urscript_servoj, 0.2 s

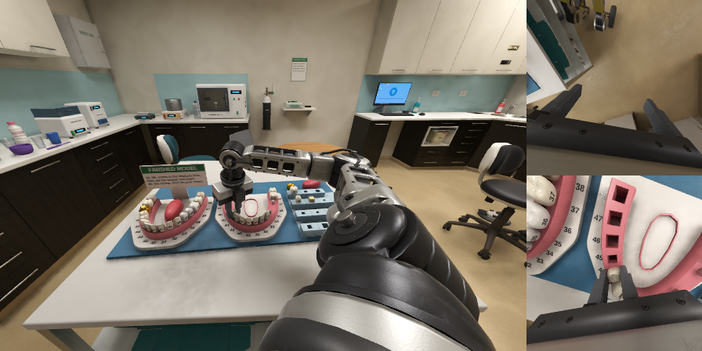R joints 45 77 -42 109 -103 90 47, 407 -407 916, 13 -5 -99, -35 -94 0, 21. L joints -14 139 39 86 138 -104 26, 377 298 1240, 0 0 -100, 0 100 0, 110. Torso joints 387. Base. Head -58 28. Camera 88 -77 1288, 47 -75 -47, -85 -53 0
servoj([0.7816, 1.3509, -0.7377, 1.8966, -1.8014, 1.5763, 0.8271]) # right
rq_move(207) # right
servoj([-0.2525, 2.4317, 0.6721, 1.5000, 2.4061, -1.8220, 0.4551]) # left
rq_move(0) # left
set_torso([0.387])
set_base([0.000, 0.000, 0.0000])
set_head([-1.0143, 0.4880])

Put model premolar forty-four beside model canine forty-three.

servoj([0.7800, 1.3511, -0.7388, 1.8969, -1.8024, 1.5739, 0.8276]) # right
rq_move(172) # right
servoj([-0.2529, 2.4322, 0.6723, 1.4991, 2.4063, -1.8223, 0.4550]) # left
set_head([-1.0129, 0.4880])
